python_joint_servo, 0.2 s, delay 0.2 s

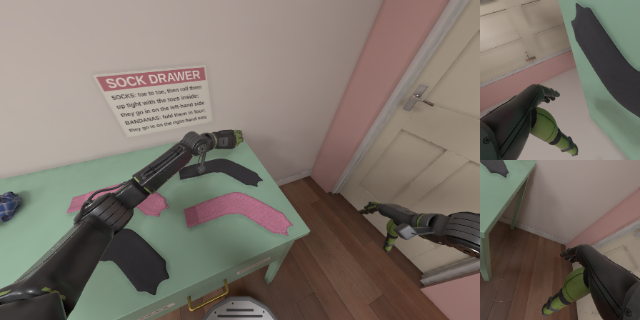R joints 30 108 -63 126 49 -25 52, 340 -434 231, 0 0 -100, 100 0 0, 96, tips 15 -12 123, 21 106 124, 4 106 125, -13 107 122, -28 104 102. L joints 59 23 -55 76 48 -35 -72, 707 59 321, 92 7 -39, -2 99 13, 96, tips 15 12 123, 21 -106 124, 4 -106 125, -13 -107 122, -28 -104 102. Torso joints 400. Base. Head 0 42. Camera 106 -2 738, 74 0 -67, 0 -100 0
right.servo_j([0.515, 1.887, -1.095, 2.196, 0.855, -0.431, 0.915])
right.gripper.move(0.096)
right.move_thumb(0.015, -0.012, 0.123)
right.move_index(0.021, 0.106, 0.124)
right.move_middle(0.004, 0.106, 0.125)
right.move_ring(-0.013, 0.107, 0.122)
right.move_little(-0.028, 0.104, 0.102)
left.servo_j([1.031, 0.395, -0.963, 1.331, 0.837, -0.615, -1.264])
left.gripper.move(0.096)
left.move_thumb(0.015, 0.012, 0.123)
left.move_index(0.021, -0.106, 0.124)
left.move_middle(0.004, -0.106, 0.125)
left.move_ring(-0.013, -0.107, 0.122)
left.move_little(-0.028, -0.104, 0.102)
torso.move(0.400)
base.move(0.000, 0.000, 0.000)
head.move(0.000, 0.733)

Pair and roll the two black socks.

right.servo_j([0.514, 1.888, -1.093, 2.197, 0.857, -0.432, 0.914])
left.servo_j([1.015, 0.459, -0.855, 1.276, 1.173, -0.922, -1.153])
